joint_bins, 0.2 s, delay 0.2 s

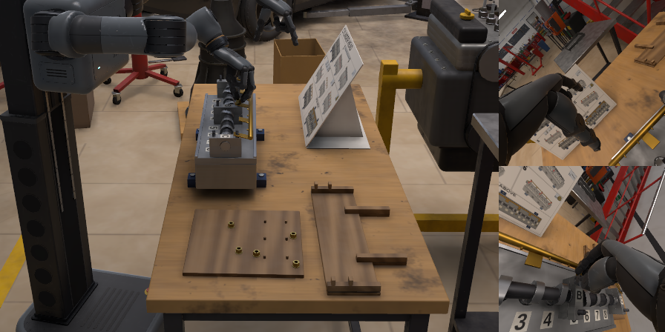R joints 92 27 -88 116 56 -102 113, 471 81 192, 2 -19 -98, 99 -15 5, 5, tips 18 39 123, 24 57 124, 6 63 127, -13 41 67. L joints 80 97 -70 134 73 -65 63, 541 242 313, 1 0 -100, -100 0 -1, 70, tips 17 13 122, 29 -105 124, 6 -43 74, -13 -40 66. Torso joints 677. Base. Camera 925 -1642 865, -21 87 -45, 97 24 0

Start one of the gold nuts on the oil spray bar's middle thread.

128 127 127 127 128 129 128 0 128 128 128 128 128 128 128 126 126 128 128 128 127 128 127 127 127 129 128 187 128 128 128 128 128 128 128 128 128 128 128 128 129 128 128 128
